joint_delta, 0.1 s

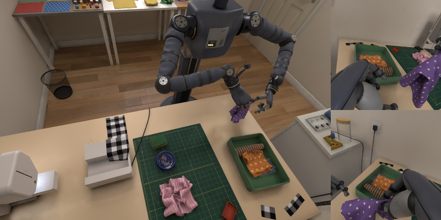R joints 62 30 -72 121 31 -72 87, 498 37 1015, 8 44 -89, 98 11 14, 0, tips 13 36 125, 17 49 125, 6 45 63, -10 43 56, -22 42 51. L joints 37 70 -68 112 111 -10 14, 474 170 924, -3 -82 -58, -100 8 -5, 36, tips 15 -12 124, 15 -82 125, 7 -44 74, -10 -40 66, -21 -39 59. Torso joints 729. Base. Camera 874 -573 1677, -54 23 -81, 28 96 8

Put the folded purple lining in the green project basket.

R501500501500501499500501t504525490i504477488m500500500r500500500l500500500 L612525388539228516801501t500500500i500500500m500500500r500500499l501500500 B500500500
